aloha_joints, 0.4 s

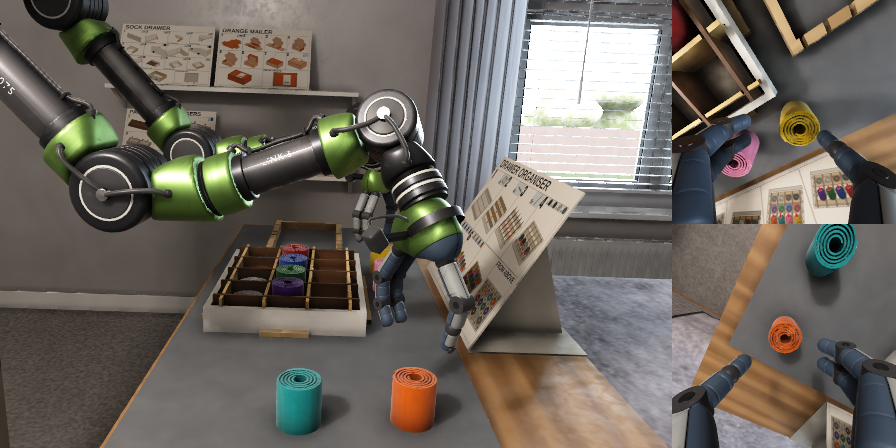R joints 6 38 73 -28 -82 -137, 719 -342 136, 0 0 -100, -60 80 0, 72, tips 0 -45 145, 12 44 147, -12 44 147. L joints -5 35 72 -33 -85 -125, 708 220 102, -1 0 -100, 59 80 -1, 72, tips 0 46 146, 12 -44 147, -12 -43 146. Torso joints 602. Base. Camera 607 -985 415, 1 97 -24, 100 0 4
[-0.096, 0.619, 1.258, -0.582, -1.490, -2.179, 0.57, 0.000, 0.046, 0.146, 0.012, -0.044, 0.147, -0.012, -0.043, 0.146, 0.109, 0.668, 1.274, -0.491, -1.432, -2.385, 0.57, 0.000, -0.045, 0.145, 0.012, 0.044, 0.147, -0.012, 0.044, 0.147, 0.602, 0.000, 0.000, 0.000]

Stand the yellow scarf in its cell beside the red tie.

[-0.073, 0.673, 1.132, -0.600, -1.437, -2.115, 0.57, 0.000, 0.045, 0.146, 0.012, -0.045, 0.147, -0.012, -0.044, 0.146, 0.109, 0.667, 1.275, -0.491, -1.433, -2.385, 0.57, 0.000, -0.045, 0.145, 0.012, 0.045, 0.147, -0.012, 0.044, 0.147, 0.602, 0.000, 0.000, 0.000]
